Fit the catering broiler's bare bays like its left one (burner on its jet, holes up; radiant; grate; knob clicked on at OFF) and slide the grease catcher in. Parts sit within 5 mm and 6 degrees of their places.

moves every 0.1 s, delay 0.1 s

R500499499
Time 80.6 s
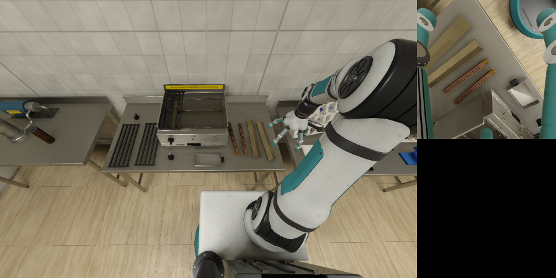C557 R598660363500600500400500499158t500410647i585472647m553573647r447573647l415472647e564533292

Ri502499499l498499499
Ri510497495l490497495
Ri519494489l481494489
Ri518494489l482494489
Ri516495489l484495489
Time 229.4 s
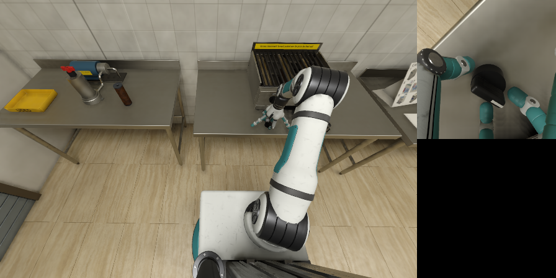C557 R596691408500600500506500600054t500465647i612463630m521528646r479528646l388463630e572565331

R500467499
R500472499i503499497
R500481500
R500490500
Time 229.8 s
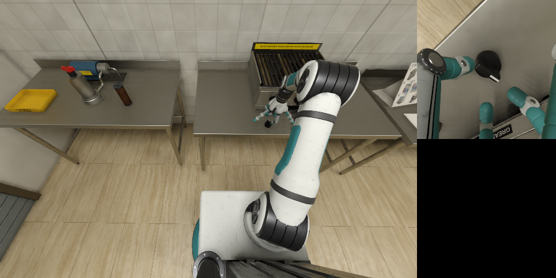C557 R596680408500600500506500600054t500465647i611464631m521528646r479528646l387463629e571559328

Ri502499498
hold
hold
R508500486500508500500
R517500473500518500500
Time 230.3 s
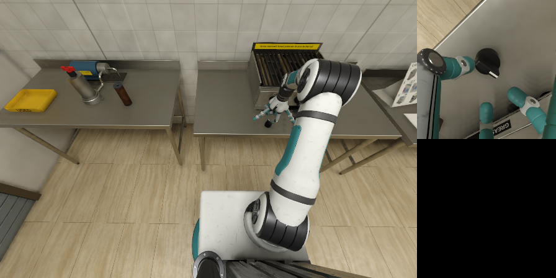C557 R597679407500600500508500600054t500465647i613463629m521528646r479528646l387463629e571558326

R529501465500527500500
R538502466500533500500
R549502478500535500500
R556502492500535500500
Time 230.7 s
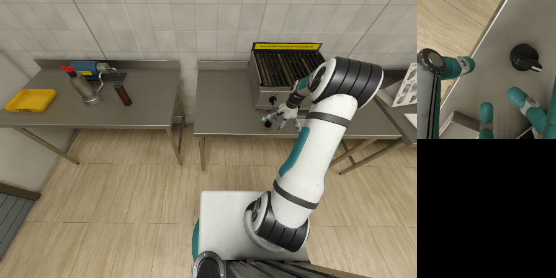C557 R611680394500600500549500587054t500465647i613463629m521528646r479528646l388463630e578555321

R559503508500532500500
R556502520500527500500
R544501520500520500500
R529500514500513499500
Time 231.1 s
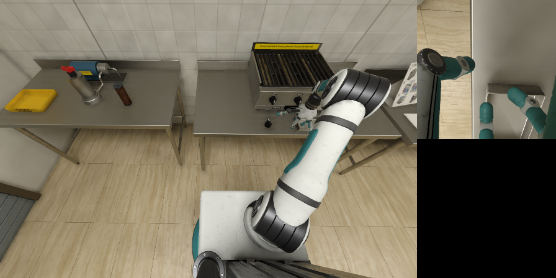C557 R635681399499600500583501556054t500465647i613463629m521528646r479528646l387464629e590568325

R514499506500506499500
hold
hold
hold
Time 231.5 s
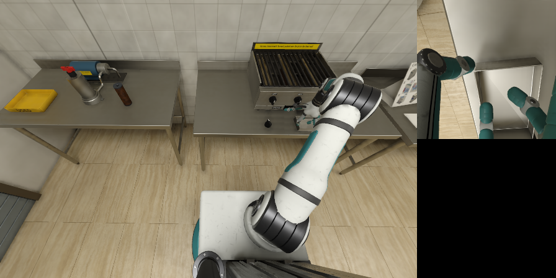C557 R641682402499600500587501549054t500465647i613463629m521528646r479528646l387463629e592571326

R499499500
hold
R499504500
R499513500
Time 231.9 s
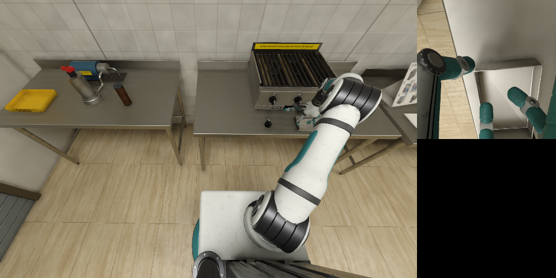C557 R641682402500600500587500549054t500465647i613463629m521528646r479528646l387463629e592572327

R499519500
R499520500
R499517500
R499515499
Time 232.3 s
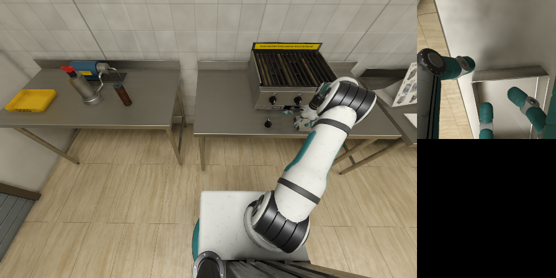C557 R641690402500600500587500549054t500465647i613463629m521528646r479528646l387463630e593577329

R494510499
R484504500
R476499500
R473498500
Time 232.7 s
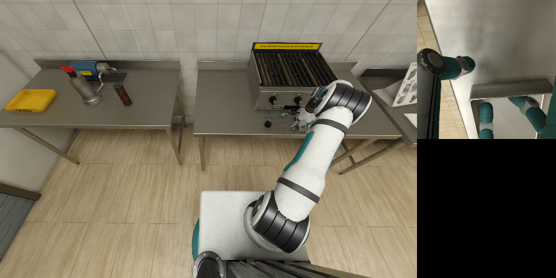C557 R636694403500600500587500549054t500465647i613463629m520529647r479528646l387463629e590575330

R472499500
R472499500
R472499500
R473499500m501498500
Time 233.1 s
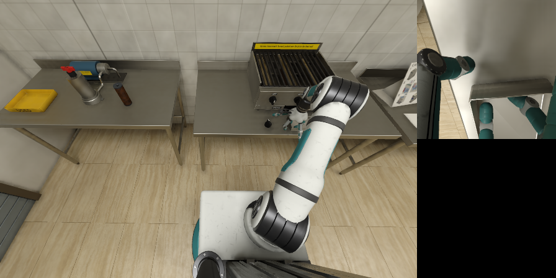C557 R624694403500600500587500549054t500465647i613463629m520529647r479528646l387463630e585571330

R473498500500500500500
R473499500m501498500
R474499500
R476499500
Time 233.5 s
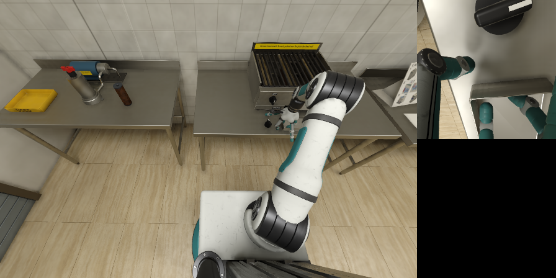C557 R613694403500600500587500549054t500465647i613463629m521529647r479528646l387463630e579567330

R484497500
R495492500
R502485499
R503479499
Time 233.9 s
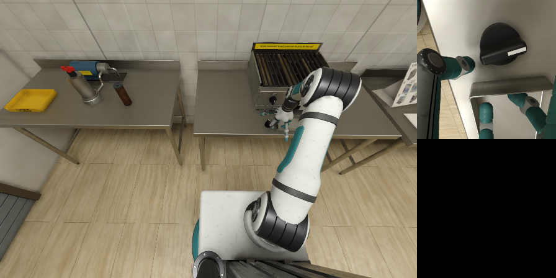C557 R608692403500600500587500549054t500465647i613463629m521528647r479528646l387463629e577564329

R501477499m499500500
R500480499m499501500
R496485501500503500500t500503500m497498500r502498500
R490488504500508500500t500507500m496495500r504495500
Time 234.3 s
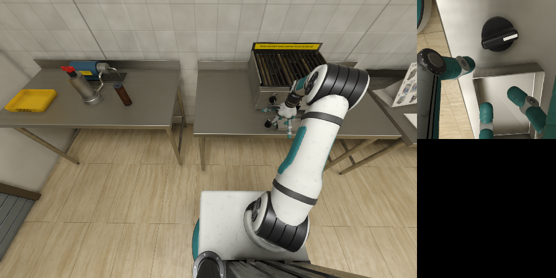C557 R608683403500600500587500549054t500465647i613463629m520528647r479528646l387464629e576560327

R483488507500514500500t500510500m494492500r506493500
R478485510500519500500t500511500m493491500r506491500
R477485510500519500500t500504499i499500500m498497499r502498499
R482488507500515500500t500516492i497501502m491487493r509488494l502501502
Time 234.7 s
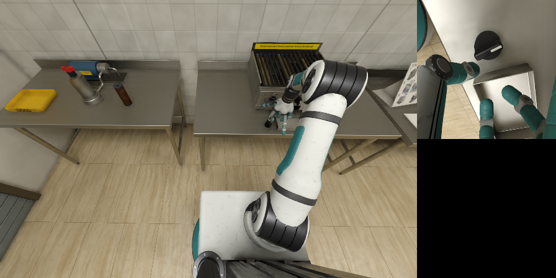C557 R600678407500600500596500528033t500477647i613463629m514520647r485521647l387463629e571558326

R490493504500509500500t500502500i500501500m499498500r501499500l500500499
R497497501t500500502i503499498m499499502r501499502l499500499
R499499499m502502503r499501503
Rt500511494i502499498m493491494r506491495l502500502
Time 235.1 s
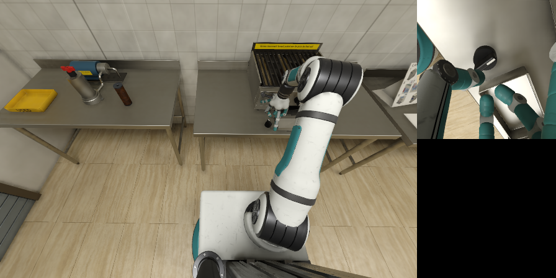C557 R596675408500600500599500516025t500481646i610464632m512516646r487518646l388464629e570558326

Rt500500501i502499498m500499500r500499500l500499500
R501504499t500497502m501502501r499501501l500499500
R501513499501498500500l499500499
R501519499
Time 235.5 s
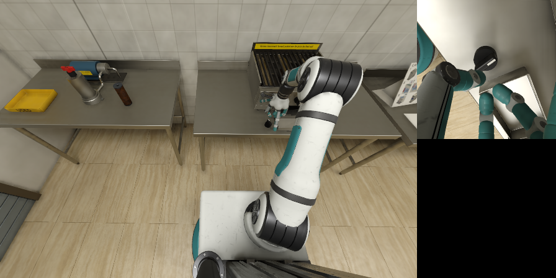C557 R596677408500600500599500517021t500481646i612463630m511515646r489515646l387463629e570559327

R500520499
R500518500l498500498
R500517500l497499497
R500516499t500504499m498498500r502498500l498499498
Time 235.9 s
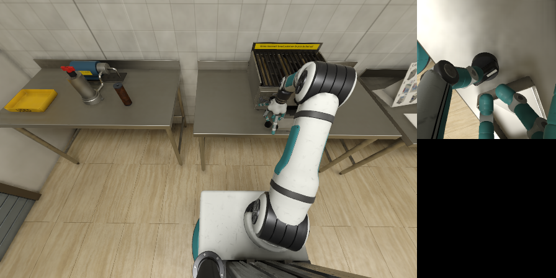C557 R596686408500600500598500518024t500480647i612463629m511516646r488516646l389464631e571563330

R500516499500500500500t500506499m498496500r503496500
R500512499t500505500m497496500
Rt500504500m497496500r503496500
Rt500504500m497496500r503496500
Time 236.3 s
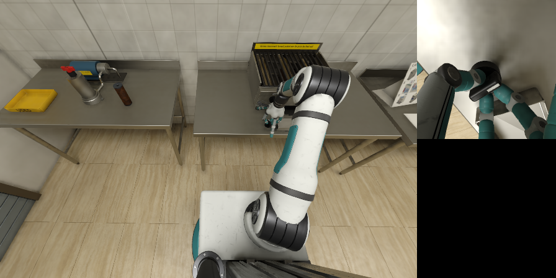C557 R596692408500600500598500518015t500485646i612463629m509513647r491513647l389464631e572565332

Rt500501500m497496500r503496500
Rt500501499m499499499r501499499
Rt500516490i497501502m492489491r508488491l500501500
Rt500530477i495502505m485479481r515479481l503501502
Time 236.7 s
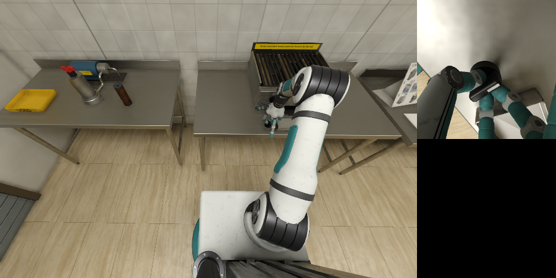C557 R596692408500600500598500518011t500486647i612463629m507511647r492511647l389464631e572565332

Rt500537467i494502505m481473473r519473473l505502505
R500499499t500535468i494502505l506502505
R500491499503501499500t500534469i494502505l505501503
R500477498507503498500t500534470i494502505m483473475l504501503
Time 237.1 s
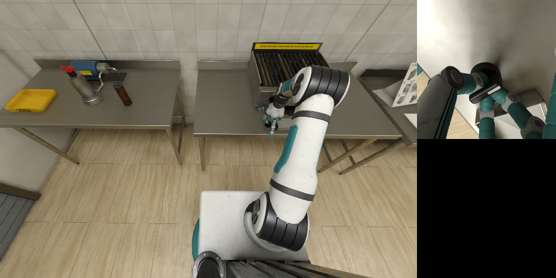C557 R596692408500600501598499518007t500489645i606465635m505510645r494510645l396466637e571564331

R500461497513506497500i494502504l504501503
R499448497518509495500i495502504l505502504
R505442496520511495500i497502502r517473474l502501502
R516444495521513496500i496502502m484472474
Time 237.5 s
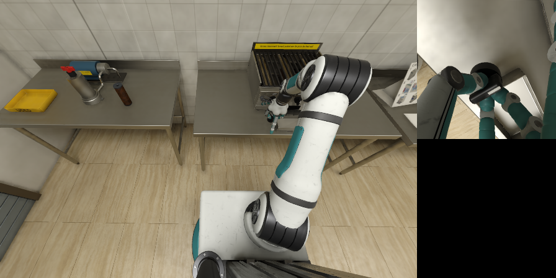C557 R596673408507597522599491507007t500489645i600467640m505510645r494510645l401468641e567547316

R532457493522513495500i499501501
R547475491521513493500i497501502
R556489490520512492500
R560496490520511490500i500499500
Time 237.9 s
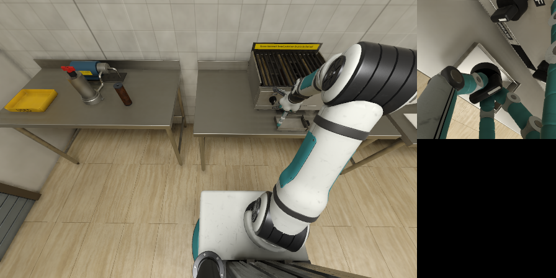C557 R613657407522584550597485483007t500489645i597469642m506510645r494510645l402468642e569539304

R561499489520510489500i500500499
R560500488519510488500
R554499489517508491500i501500499r517472474
R539500492514503496500i496501502
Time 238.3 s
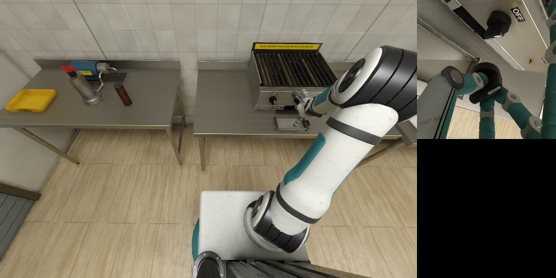C557 R639656403542562566590479463007t500489645i595469642m506510645r494510645l402468642e577542304

R530500494514499499500
R531500494515497501500
R539500493518495502500
R548501493521492502500i498501501m485471474r516472474
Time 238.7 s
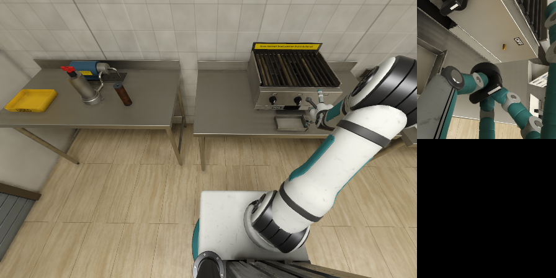C557 R654655402540545579591488461007t500489645i592470644m506510645r494510645l402468642e589548305

R548505498522489501500
R542511507520487500500
R534517516518485499500
R521520523516484498500
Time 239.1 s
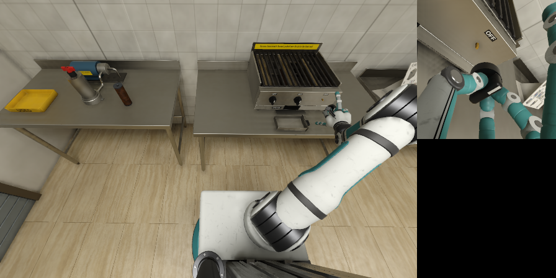C557 R673658404524519595597500476007t500489645i591471645m506510645r494510645l402468642e610570307

R509521526513484498500
R502517522510486498500
R500512515507490498500
R500505508503495499500
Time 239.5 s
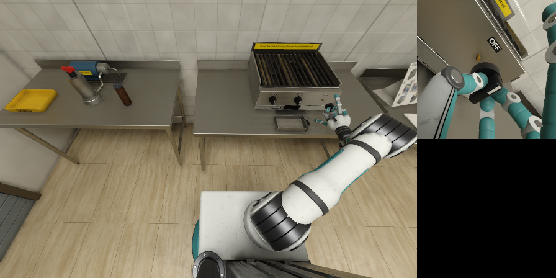C557 R677667414502502600600501498007t500489645i590471645m506510645r494510645l402468642e619593312

hold
hold
hold
hold
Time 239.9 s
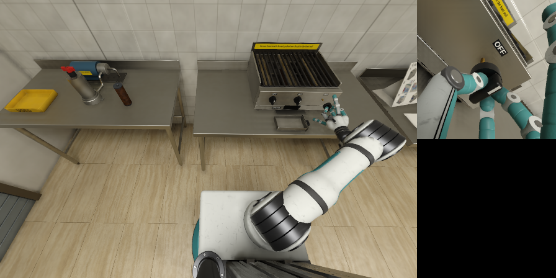C557 R677668416499500600600500501007t500489645i590471645m506510645r494510645l402468642e619594312

Ri499500500m486471474r515471474
R498498499
hold
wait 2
R499500508501501500500
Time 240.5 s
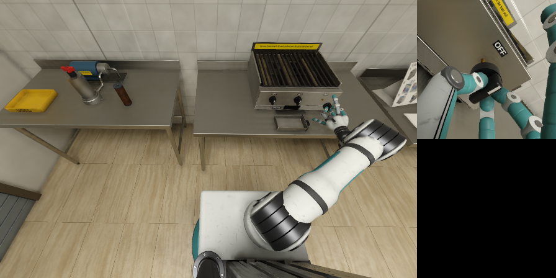C557 R677668416499500600600500501007t500489645i589471645m506510645r494510645l402468642e619594312

R499502517
R499503520500501500500
R499502518
R499500513500501499500
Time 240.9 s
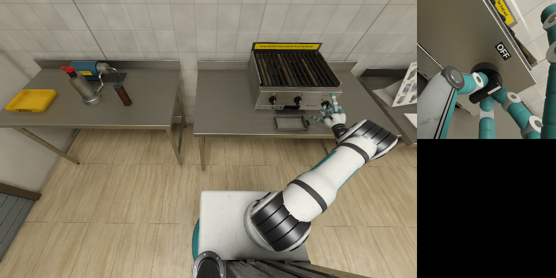C557 R676669423500500600600500500007t500489645i589471645m506510645r494510645l402468642e618599316

R499499510m487470474
R499498509
R499498509
R499499510
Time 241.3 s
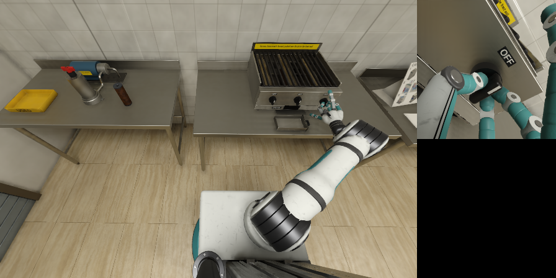C557 R676669428501500600600500499007t500489645i589471645m506509645r494510645l402468642e617601318

R499499510
R499498510
R500498513
R500498517500501500500m482474474r518474474
